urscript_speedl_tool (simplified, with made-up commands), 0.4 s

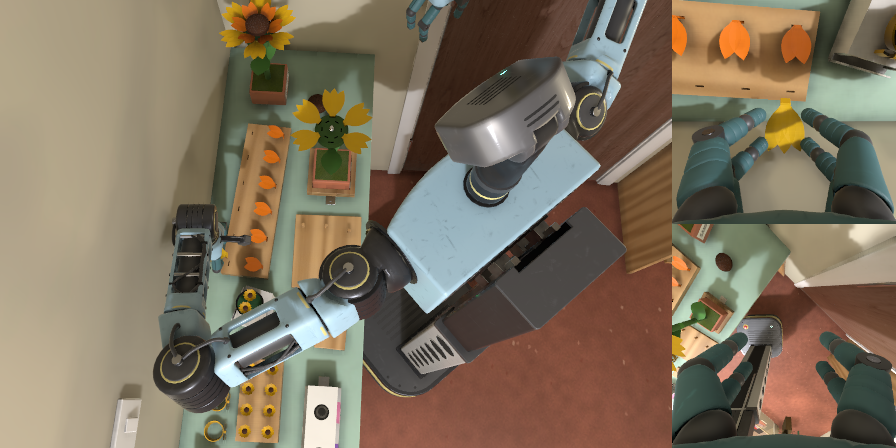R 201 930 721, -1 100 1, 79 0 62, 74, tips 19 -45 131, 19 45 131, -19 45 131, -19 -45 131. L -269 1195 309, -7 100 0, -7 0 -100, 35, tips 19 25 131, 19 -26 131, -19 -25 131, -19 27 131. Base. Camera 1284, 0 95 30, 100 0 0

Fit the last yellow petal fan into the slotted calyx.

right: speedl(in_tool([0.000, 0.000, 0.000, 0.00, 0.00, 0.00]), a=5)
right: rq_move(84)
right: set_thumb([0.000, 0.000, 0.000])
right: set_index([0.000, 0.000, 0.000])
right: set_middle([0.000, 0.000, 0.000])
right: set_ring([0.000, 0.000, 0.000])
left: speedl(in_tool([0.062, -0.088, -0.240, -0.05, -0.01, -0.68]), a=5)
left: rq_move(175)
left: set_thumb([0.000, 0.000, 0.000])
left: set_index([0.000, 0.000, 0.000])
left: set_middle([0.000, 0.000, 0.000])
left: set_ring([0.000, 0.000, 0.000])
set_base([0.000, 0.000, 0.000])
